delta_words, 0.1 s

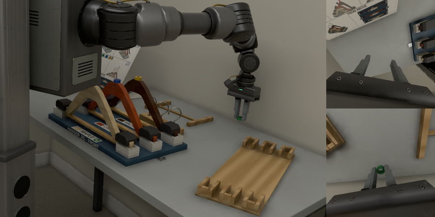R 332 481 1492, 1 100 0, -75 1 67, 22. L -350 317 1718, 0 100 0, 16 0 -99, 58. Base. Camera 1359, 3 30 95, 100 -9 0

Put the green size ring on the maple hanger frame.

R left 50 up 34 near 9 ccw 11 tipleft 1 close 22 L up 1 tipaway 0
